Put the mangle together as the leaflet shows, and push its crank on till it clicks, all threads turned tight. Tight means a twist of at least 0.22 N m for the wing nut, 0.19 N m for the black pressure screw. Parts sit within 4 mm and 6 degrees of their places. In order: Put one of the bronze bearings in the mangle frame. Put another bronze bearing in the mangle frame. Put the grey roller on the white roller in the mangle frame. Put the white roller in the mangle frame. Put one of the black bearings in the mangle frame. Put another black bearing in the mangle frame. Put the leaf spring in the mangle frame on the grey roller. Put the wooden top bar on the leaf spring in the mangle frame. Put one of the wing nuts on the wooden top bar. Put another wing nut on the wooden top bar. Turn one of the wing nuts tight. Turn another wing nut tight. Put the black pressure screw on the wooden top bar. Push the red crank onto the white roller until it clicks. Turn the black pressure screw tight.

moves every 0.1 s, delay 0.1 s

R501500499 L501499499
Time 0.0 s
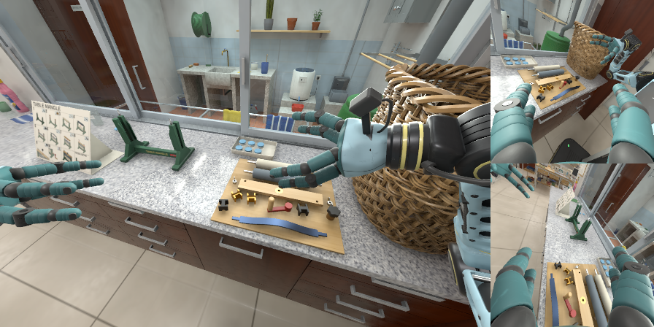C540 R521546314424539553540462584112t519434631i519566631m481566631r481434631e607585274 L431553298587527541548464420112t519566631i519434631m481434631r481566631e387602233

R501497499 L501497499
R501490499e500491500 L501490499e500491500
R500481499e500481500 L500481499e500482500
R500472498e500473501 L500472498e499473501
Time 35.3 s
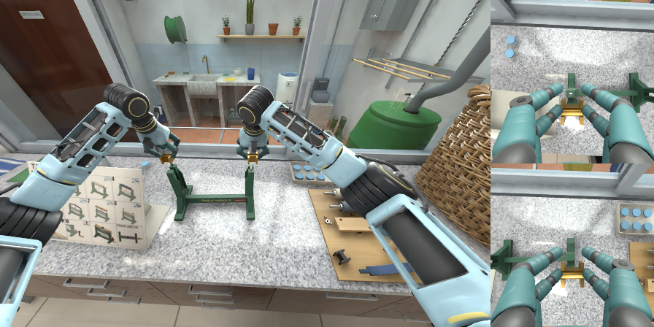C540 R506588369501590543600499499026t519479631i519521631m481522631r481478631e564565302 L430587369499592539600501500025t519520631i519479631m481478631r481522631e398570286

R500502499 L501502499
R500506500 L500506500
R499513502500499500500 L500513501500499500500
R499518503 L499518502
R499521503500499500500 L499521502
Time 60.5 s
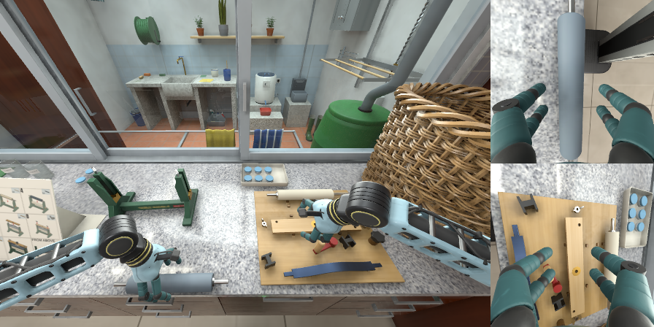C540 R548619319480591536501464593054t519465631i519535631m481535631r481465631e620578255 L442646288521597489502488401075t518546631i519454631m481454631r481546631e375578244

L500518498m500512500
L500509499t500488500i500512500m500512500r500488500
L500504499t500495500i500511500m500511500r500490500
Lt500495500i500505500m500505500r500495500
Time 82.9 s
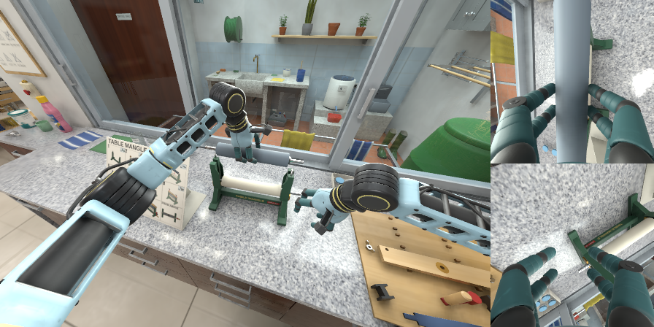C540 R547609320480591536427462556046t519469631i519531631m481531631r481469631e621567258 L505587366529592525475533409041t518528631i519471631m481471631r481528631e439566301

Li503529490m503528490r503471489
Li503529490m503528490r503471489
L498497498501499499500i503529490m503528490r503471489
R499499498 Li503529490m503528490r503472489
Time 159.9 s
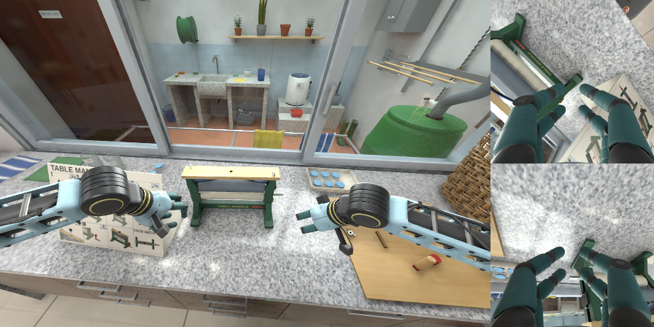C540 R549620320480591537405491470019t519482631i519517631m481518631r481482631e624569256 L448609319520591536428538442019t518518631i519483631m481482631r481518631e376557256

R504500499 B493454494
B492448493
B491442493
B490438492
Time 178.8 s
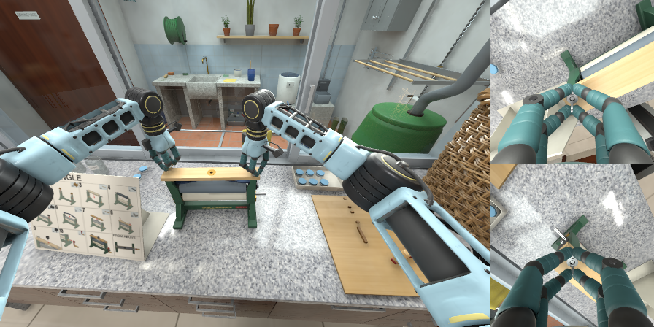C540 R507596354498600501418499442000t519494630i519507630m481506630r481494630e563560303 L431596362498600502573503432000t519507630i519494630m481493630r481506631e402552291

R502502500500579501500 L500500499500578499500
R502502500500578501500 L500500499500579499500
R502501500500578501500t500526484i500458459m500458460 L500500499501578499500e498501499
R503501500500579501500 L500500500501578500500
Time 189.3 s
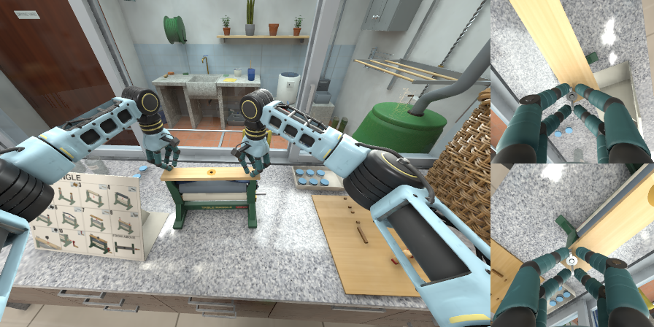C540 R507596354500600501443499582007t518490631i519513631m481509632r481491631e563558303 L431596362501600500437501422006t518512631i519489631m481492631r481509632e403552290

R502500498500577501500t500505498i500489496m500488495r500509496 L501499498500577500500t500486493i500520489m500519489r500479488
R501500499500577501500t500518490i500471483m500469481r500526483 L501500498500578500500t500475486i500536476m500533475r500464474
R501500499500578501500t500529481i500459468m500456465r500538467e499502500 L501499498500577500500t500472480i500543462m500542461r500456461e503499501
R501499499500578500500t500530479i500463468m500457461r500541461 L500499497501578500500t500474482r500457461
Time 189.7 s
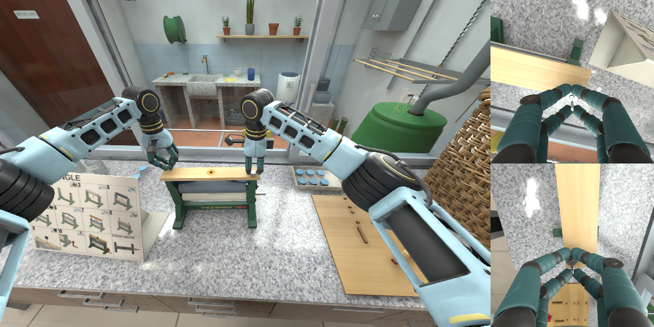C540 R507596354500600500536500593000t518492629i519504628m481507630r481494630e562560303 L431596362501600500400501509000t518505628i519492630m481494630r481507630e403553290

R501499499500578500500i500465470m500458462 L500498497501578500500
R501499499501578501500 L500498497501578500500
R501499499501578501500 L499498497501577500500e502499502
R501499500501577501500 L499498497501577500500t501475483
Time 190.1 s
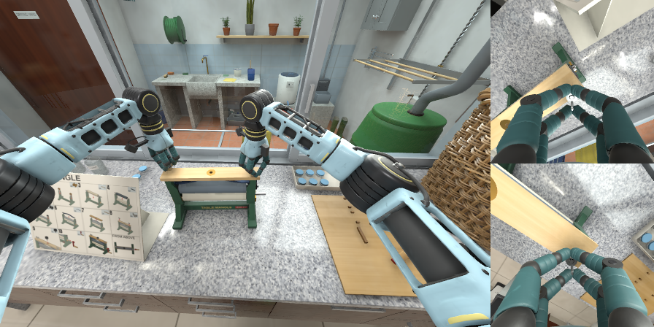C540 R507597354500600501595500532000t518492629i519504628m481506630r481494630e562561303 L431596362501600500443501582000t518505628i519492630m481494630r481507630e403553291

R501499500500576501500 L499498498501577500500
R501499500500567500500t500516491i500480487m500475484r500525484e496501500 L498498498501571500500t500487492i500525485m500525484r500475484
R502498500500551500500t501500500i500499500m500499500r500499500 L498498498501560500500t499500500i500499500m500499500r500499500
R502499501501532500500t500498500i500502500m500502500r500498500 L498498498501542500500t500502500i500498500m500498500r500502500e500497499
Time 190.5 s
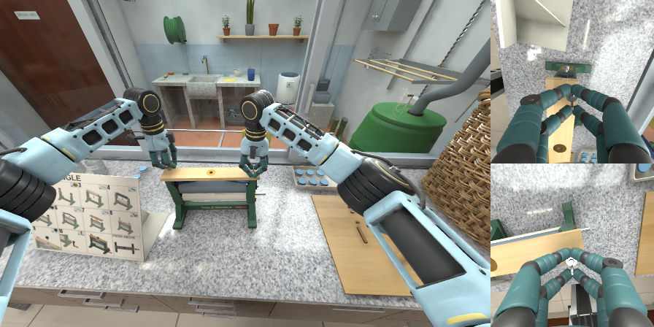C540 R506596354499600500595501468000t518491630i519505628m481507630r481493630e561562303 L431596362501600500508500600000t518506628i519492630m481493630r481508631e403553291

R502499501501516500500t500496500i500504500m500504500r500496500 L498499499501524500500t500504500i500496500m500496500r500504500
Rt500490500i500512501m500513500r500488500 L498499499t500511501i500490500m500487500r500511499
R501499499500502500500t500484500i500517502m500518499r500483500 Lt500518502i500484500m500483500r500516499
Rt500488501m500515500r500486500 Lt500514502m500486500
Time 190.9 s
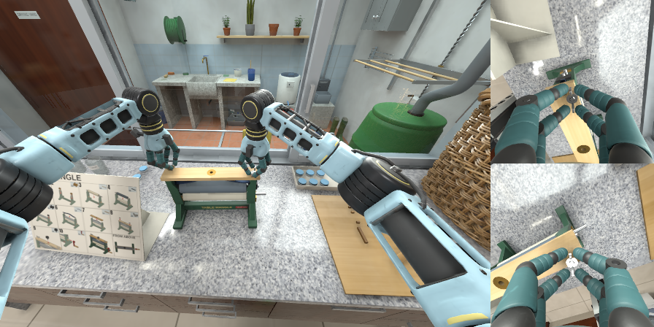C540 R507596354500600501589501455017t518481630i519514629m481517631r481483631e561562303 L431596362501600500529500596017t518516630i519483630m481484631r481517631e403552290

Rt500495501m500508500 Li500492500m500492500r500508500
Ri500505501m500502500r500497500 Li500498500r500502500
hold
R501500498500498500500 L501499498500498501500
R501500499500489500500 L501499498500489501500
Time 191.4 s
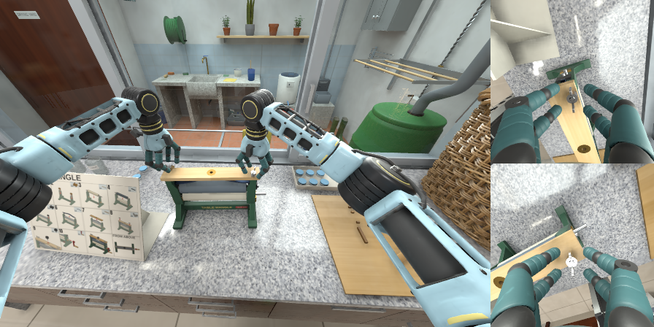C540 R507596354500600501589501455032t518476631i519524631m481525631r481475631e561562303 L431596362501600500529500596033t518524631i519475631m481476631r481525631e402552290

R501500498500476500500 L501499498500476500500
R501499498500457500500 L501499498500457500500
R501499498501441499500 L501500498499441500500
R501499499501430499500 L501500498499430500500
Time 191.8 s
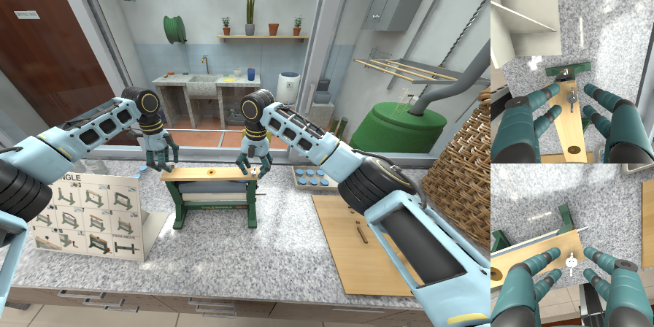C540 R507596354500600501599500484032t518476631i519524631m481525631r481475631e561562303 L431596361501600500499500600033t518524631i519475631m481476631r481525631e402552290

R501499499501425499500e500493500 L502499499499425500500e505499503
R501499499500423500500 L501499499500423500500
R501499498500422500500 L501499499500422501500
R501500498500422500500 L501499498499422500500
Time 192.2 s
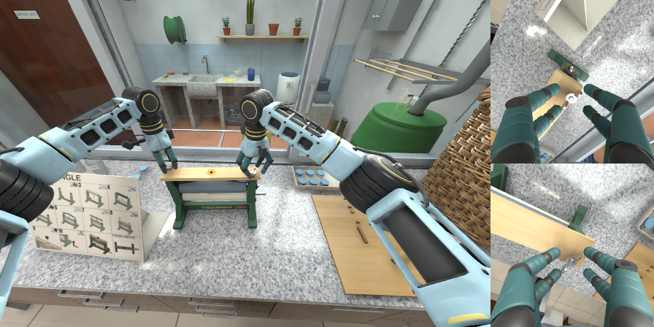C540 R507596354500600501578499562032t518476631i519524631m481525631r481475631e562560303 L431596361501600500425501566033t518524631i519475631m481476631r481525631e402552290

R501500498500422499500 L501499498499422500500e503499502
R501500499500423499500 L501499498499422500500
R501499499500423499500 L501499499499423501500
R502499499500423500500 L501500499500423500500
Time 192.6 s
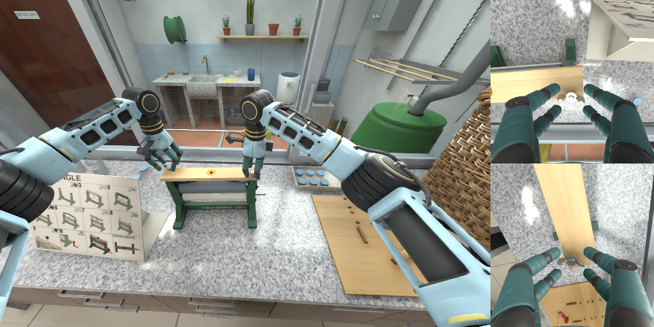C540 R507597354500600501503499600032t518476631i519524631m481525631r481475631e562559303 L431596361501600500401501485033t518524631i519475631m481476631r481525631e403553291

R502499499500422500500t501505500i500495500m500496500r500504500e499494500 L501499499500423500500t500496500i500504500m500504500r500496500e503499502
R502500498500423500500 L501499498500422500500
R501499498500426499500t500505500 L501499498500425500500
R501499498501438499500t500505500i500495500m500496500r500504500 L501499498500437500500t500496500i500504500m500504500r500496500
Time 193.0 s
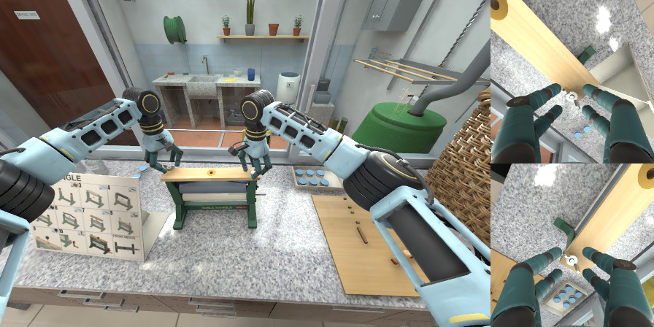C540 R507596354500600501426499567025t519480631i519520631m481522631r481478631e563558303 L431596361501600500448500415027t518521631i519478631m481479631r481522631e403553290

R500499498500454500500t500505500i500496500m500496500r500504500 L501499498500452500500t500496501i500504501m500504501r500496501
R501500498500473500500t500505500i500496500m500496500 L501499498500471500500
R501500499500487500500t500505500i500495500m500496500r500504500 L501499498500485500500t500496500i500504500m500504500r500496500
Rt500505500m500496500r500504500 Lt500495500i500505500m500505500r500495500
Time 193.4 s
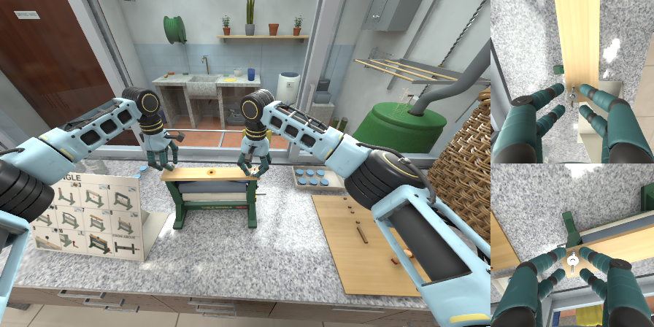C540 R507596354500600501402499522013t519486631i519516631m481518631r481482631e563558303 L431596361501600500498500400018t518516631i519482631m481483631r481518631e403553290

R501499499500501500500t500505500i500496500m500496500 L501499498500500500500t500494500i500505500m500506500r500494500
R501499498500510500500t500505500i500496500m500496500r500504500 L501499499500509500500i500505500m500505500r500495500e503497501
R501499498500523500500t500505500i500495500m500496500 L501499499500521500500t500495500i500505500m500505500r500495500
R501500498500542500500t500505500m500496500r500504500e498499501 L501499499500540500500i500505500m500506500r500495500
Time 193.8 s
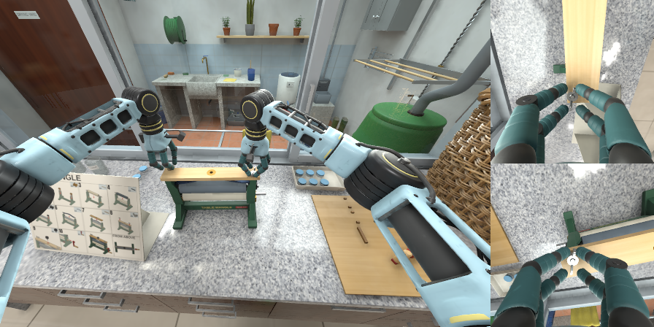C540 R507596354500600501403500526005t519491631i519512631m481514631r481486631e563558303 L431596361501600500494500400008t518511631i519487631m481488631r481512631e403552290

R501500498500558501500t500504500i500495500m500496501r500504501 L501500498500557500500t501500500i500505500r500495500
R501500499500570501500t500500499i500495500m500502500 L501500498501569500500i500505500m500505500r500497500
R501500499500575501500t500500499i500500499r500504500 L501500499501574500500t500495498i500506497m500506497r500493497
R501500499500577501500i500500499r500505500 L501500499501577500500t500484492i500522488m500521488r500478488e502499501
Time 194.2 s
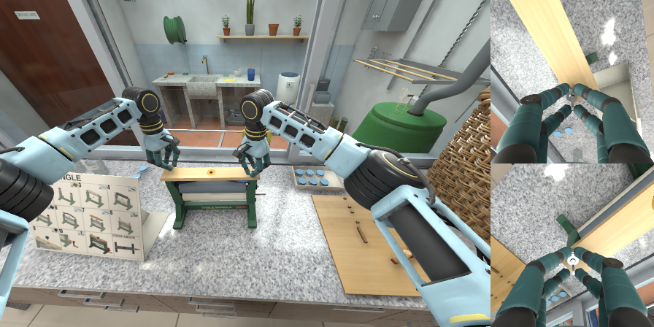C540 R507596354500600501438499578001t519491632i519508632m481512631r481490631e562558303 L431596362501600500437500422004t519510631i519490632m481492632r481510632e402553291

R501500499500578501500r500505500 L500500498500578500500t500474484i500536473m500535473r500464473
R501500499500578501500t500514493i500481491m500481492r500517491e499500500 L500499498500578500500t500470478i500543461m500542461r500457461
R501500499500578501500t500526484i500465476m500465478r500532476 L500499498500578500500
R501499500500578500500t500534475i500457462m500457464r500540461 L500499498501578500500t500472480
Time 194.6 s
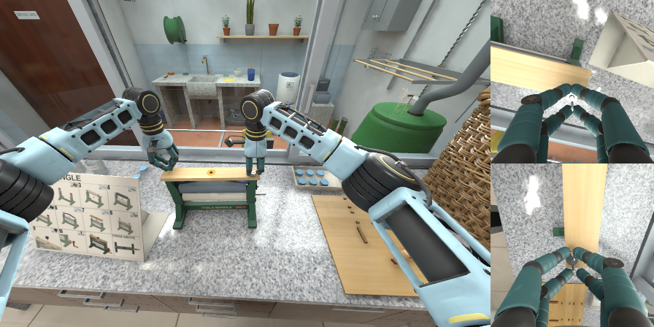C540 R507596354499600500530500595000t519491631i519505630m481509629r481495630e562559303 L431596362501600500400501508000t519505629i519492630m481494630r481507630e403553291

R501499500500578500500t500533476i500459463m500460467r500540462 L500499498501578500500e502498501
R501499500500578500500m500461468 L500499498501577500500
R501499500501578500500t500532478r500539463 L499499498501577500500
R501499500501578500500 L499499498501577500500
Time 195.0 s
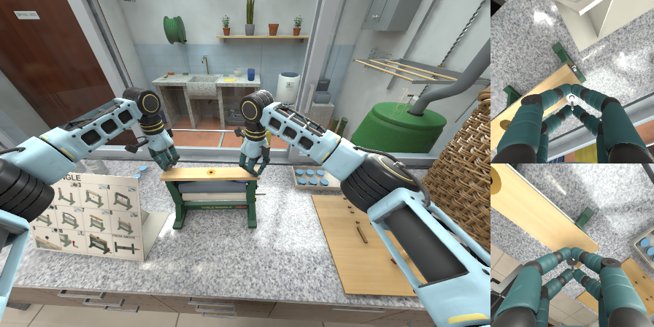C540 R507597354500600500588500548000t518492630i519505629m481508629r481495630e561561303 L431596362501600500434501575000t519505629i519492630m481494630r481507630e403552291

R502499500501575500500t500525485i500467475m500469478r500533475 L499499498501576500500t500478486i500535474m500534473r500466474
R502499501500563500500t500509495i500487493m500488494r500513493e497501500 L499499498501566500500t500492496i500513493m500513493r500487493e501498501
R502499501500547500500t500499500i500501500m500501500r500499500 L498499498501552500500t500501500i500499500m500499500r500501500
R502499501500529500500t500497500i500503500m500503500r500497500 L498499498501533500500t500503500i500497500m500497500r500503500
